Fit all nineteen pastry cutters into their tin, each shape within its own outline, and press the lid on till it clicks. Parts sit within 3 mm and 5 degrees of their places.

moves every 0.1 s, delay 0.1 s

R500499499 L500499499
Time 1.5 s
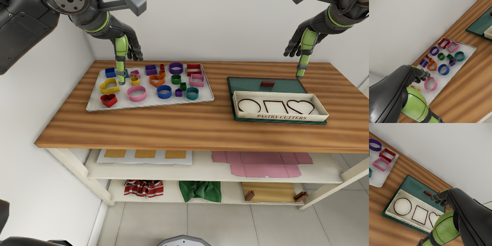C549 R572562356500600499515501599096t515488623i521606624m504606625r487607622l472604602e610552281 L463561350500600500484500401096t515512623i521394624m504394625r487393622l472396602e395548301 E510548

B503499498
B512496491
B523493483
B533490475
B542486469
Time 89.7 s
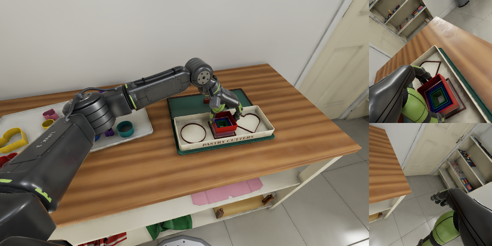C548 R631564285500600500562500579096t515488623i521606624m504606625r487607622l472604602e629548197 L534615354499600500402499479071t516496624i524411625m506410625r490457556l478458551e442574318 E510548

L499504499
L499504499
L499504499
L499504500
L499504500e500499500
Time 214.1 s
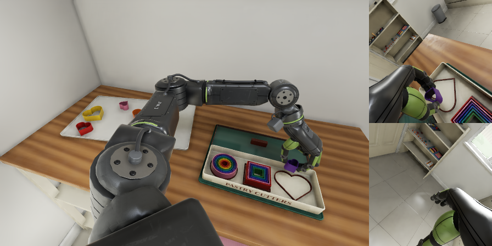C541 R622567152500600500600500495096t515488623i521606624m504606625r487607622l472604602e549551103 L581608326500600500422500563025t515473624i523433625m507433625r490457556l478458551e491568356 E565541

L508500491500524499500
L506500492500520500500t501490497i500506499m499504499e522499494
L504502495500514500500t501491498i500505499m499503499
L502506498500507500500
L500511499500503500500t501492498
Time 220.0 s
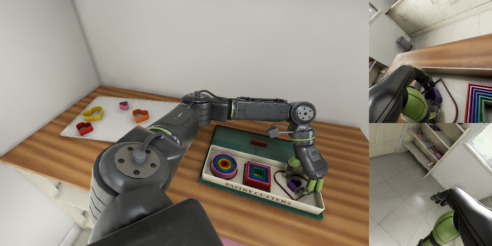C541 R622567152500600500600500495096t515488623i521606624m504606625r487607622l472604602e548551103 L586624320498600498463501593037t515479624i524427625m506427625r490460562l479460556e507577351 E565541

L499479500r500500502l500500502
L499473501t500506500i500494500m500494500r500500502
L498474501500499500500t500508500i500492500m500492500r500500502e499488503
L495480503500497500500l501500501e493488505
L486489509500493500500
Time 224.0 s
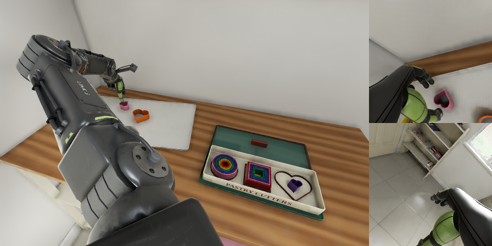C541 R622567152500600500600500495096t515488623i521606624m504606625r487607622l472604602e549551103 L421615429501600500526500404053t515487624i524419625m506419625r490460566l478461560e429537335 E565541

hold
hold
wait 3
L502498499
L503498499
hold
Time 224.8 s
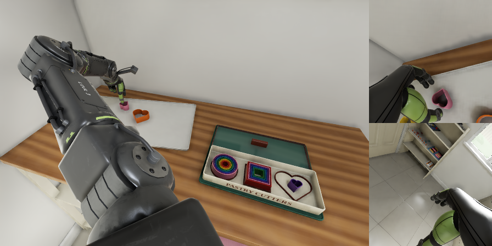C541 R622567152500600500600500495096t515488623i521606624m504606625r487607622l472604602e549551103 L421616429501600500526500403053t515487624i524419625m506419625r490460566l478461560e430538336 E565541

hold
L502502499
L503505499
L503511499
L502515500
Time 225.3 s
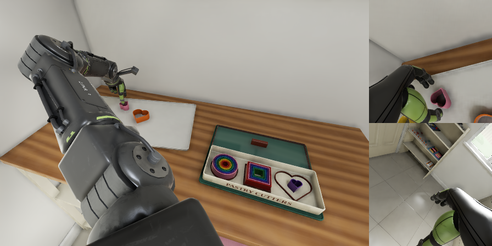C541 R622567152500600500600500495096t515488623i521606624m504606625r487607622l472604602e549551103 L422618429501600500526500403053t515487624i524419625m506419625r490460566l478461560e430538336 E565541

L502516500
L501514500
L501509500
L501505499t500494500i500506500m500506500
Lt500497500i500501500m500501500
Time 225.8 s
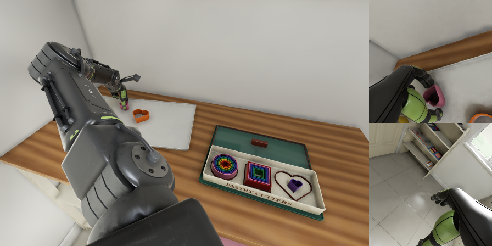C541 R622567152500600500600500495096t515488623i521606624m504606625r487607622l472604602e549551103 L422625429500600500526500403053t515487624i524419625m506419625r490460566l478461560e431541338 E565541

Lt500493499i500503499m500503499r500500499l501500499
Lt500496500i500505500m500505500r499500500l501500500
Lt500496500i500505500m500505500
L501499500t500502500i500504500m500504500
Lt500497500i499500500m500500499
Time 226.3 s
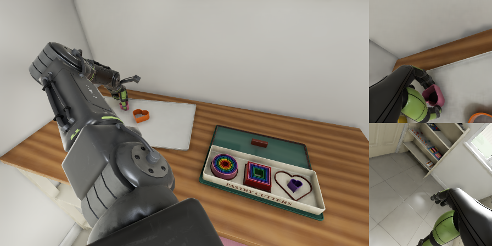C541 R622567152500600500600500495096t515488623i521606624m504606625r487607622l472604602e549551103 L422626429500600500526500403041t515482624i524425625m506425625r490460566l479461559e431542338 E565541

Lt501491499i500502500m500501500r501500498l500499498
Lt501485497i500504499m500503499r501500497l501500497
Lt501487498m500505499l501500497
L501498500t500488498i499507499m500507498r500500497l501500497
L502492500i499508499r500500497
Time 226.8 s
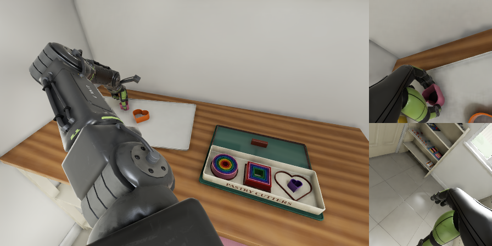C541 R622567152500600500600500495096t515488623i521606624m504606625r487607622l472604602e549551103 L422626429500600500526500403039t516479624i524425625m506425625r491460563l479461556e431542338 E565541

L501484500l500500498
L501473499t501488498r500500497l500500498e499484494
L502465499e498482492
L505465498500501501500m500506499r499499497l500499498
L509473495500504501500
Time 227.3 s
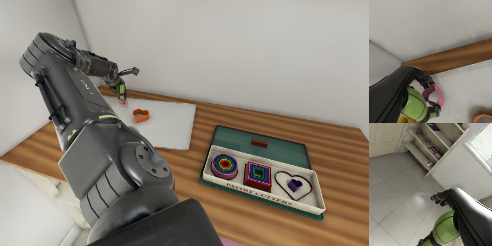C541 R622567152500600500600500495096t515488623i521606624m504606625r487607622l472604602e549551103 L422616429500600500526500403039t515480624i524426625m506426625r491460559l479461553e431536336 E565541

L518484488500509500500
L530494480500515499500r500499499l500499499
L542498472500521499500
L551499466500526500500
L555499464500528500500r500499499l500499499
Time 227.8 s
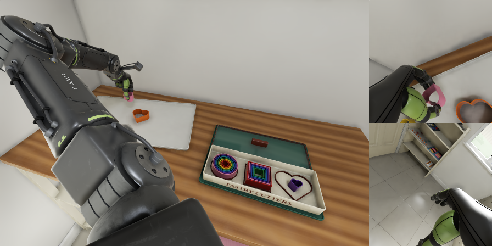C541 R622566152500600500600500495096t515488623i521606624m504606625r487607622l472604602e550551103 L435608420500600500504500400038t515479624i524426625m506427625r490458557l478459552e426528328 E565541

L556499463499528500500
L555500463499528500500
L556501464499529499500
L556501464499529499500e493510497
L556500464499528500500e497509502
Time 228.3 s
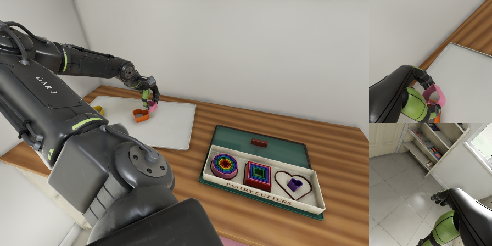C541 R622567152500600500600500495096t515488623i521606624m504606625r487607622l472604602e550551103 L465608401500600501452500412038t515479624i524426625m506427625r490458556l478458551e420528320 E565541

L556500463499528500500e498513506
L556500463499529499500t501490498i500506499m500503499r500499499e500517510
L555500464499528499500t501489498m500504499
L555500464499528500500t501488498
L555500464500528500500t501490498
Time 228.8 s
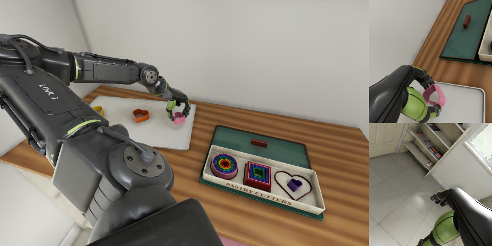C541 R622567152500600500600500495096t515488623i521606624m504606625r487607622l472604602e549551103 L495608381500600500413500450038t515479624i524426625m506427625r490457556l478458551e420534324 E565541

L555500464500528499500t501491498i499505499m500503499
L555500464499528500500t501492498
L555500465499528500500t501492499
L555501465499528500500
L555501464499528500500
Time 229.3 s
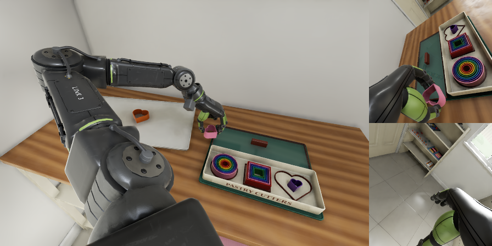C541 R622567152500600500600500495096t515488623i521606624m504606625r487607622l472604602e549551103 L525608361499600500400499502038t515479624i524426625m507427625r490457555l478458550e432545340 E565541

L555500464500528499500
L555500464500528499500
L554500464500528500500t501490498
L555500464500528500500t501489498i500506499m499504499
L555500464499527499500t501487498e574523505
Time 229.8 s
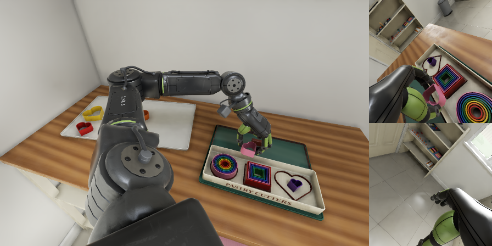C541 R622567152500600500600500495096t515488623i521606624m504606625r487607622l472604602e549551103 L556608341499600500416499554038t515479624i524426625m507427625r490457555l478458550e463564355 E565541

L553500464499527499500
L547499468500524499500t501488498
L539501473500520500500i499507499
L526503482500514500500
L513506490500508499500
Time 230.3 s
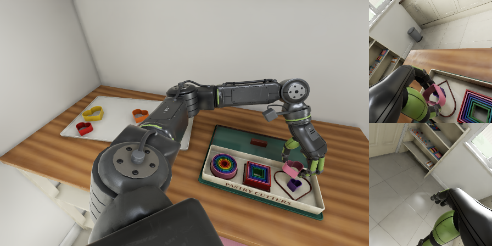C541 R622567152500600500600500495096t515488623i521606624m504606625r487607622l472604602e548551103 L583609324500600500450500587038t515479624i524426625m506427625r490457555l478458550e500573354 E565541

L504509496
L500511500t500492499i500505500m500503500
L499509501500500500500
L499506500
Li499505499m500503499
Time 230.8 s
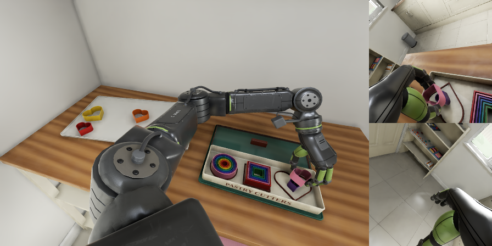C541 R622567152500600500600500495096t515488623i521606624m504606625r487607622l472604602e549551103 L587613321500600500456500590038t515479624i524425626m506427625r490457555l478458550e506576352 E565541

hold
L499499501
hold
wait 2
L498499501
L497500501
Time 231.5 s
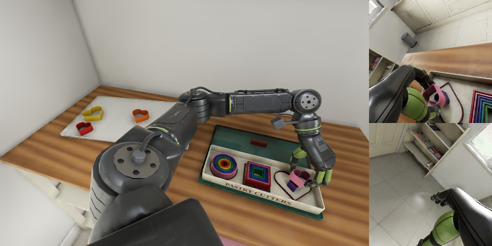C541 R622567152500600500600500495096t515488623i521606624m504606625r487607622l472604602e548551103 L587614321500600500456500590038t515479624i524425625m506427625r490457555l478458550e506576352 E565541

hold
hold
hold
L500499500500503500500
L500499500500506500500
L499499500500506499500
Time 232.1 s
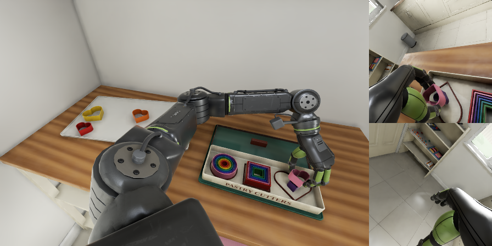C541 R622567152500600500600500495096t515488623i521606624m504606625r487607622l472604602e549551103 L586615321500600500459500591038t515479624i524425625m506427625r490457555l478458550e506576351 E565541

L499499501500506499500
L499499501
hold
hold
hold
L499502500
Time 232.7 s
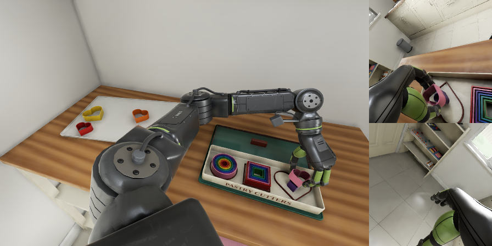C541 R622567152500600500600500495096t515488623i521606624m504606625r487607622l472604602e548551103 L586614321501600500465500594038t515479624i524425625m506427625r490457555l478458550e507576351 E565541

L499504499500501499500
L499505499
L499504500
L499504501
L499505501
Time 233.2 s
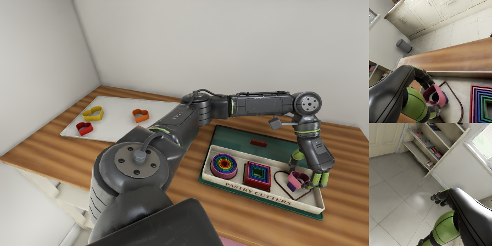C541 R622567152500600500600500495096t515488623i521606624m504606625r487607622l472604602e548551103 L586617321501600500466501594038t515479624i524425625m506427625r490457555l478458550e507577351 E565541

L499505500
L499505500
L499505500
L499505501
L499504501
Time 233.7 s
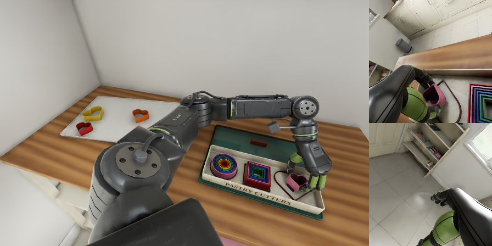C541 R622567152500600500600500495096t515488623i521606624m504606625r487607622l472604602e548551103 L586620321501600500466501594038t515479624i524425625m506427625r490457555l478458550e507579350 E565541

L499504500
L499504500
L499505500
L499505501
L499504501
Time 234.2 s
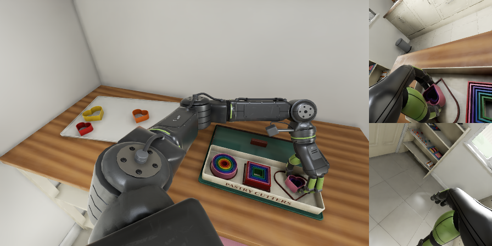C541 R622567152500600500600500495096t515488623i521606624m504606625r487607622l472604602e549551103 L586623321501600500466501594038t515479624i524425625m506427625r490457555l478458550e507580350 E565541

L500502500
hold
L499499500
hold
Lt501494499i500504500m500502500
Lt500498500i500501500m500501500
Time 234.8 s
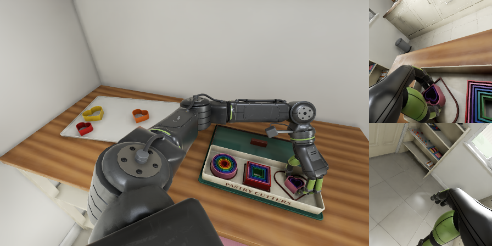C541 R622567152500600500600500495096t515488623i521606624m504606625r487607622l472604602e549551103 L586624321501600500466501594038t515479624i524425626m506427625r490457555l478458550e507580350 E565541

Lt500501500i500499500m500499500
Lt500503500i500497500m500497500
Lt500505500i500495500m500495500
Lt500506500i500495500m500495500r500502504l500502504
Lt500504500i500498500r500501503l500501503
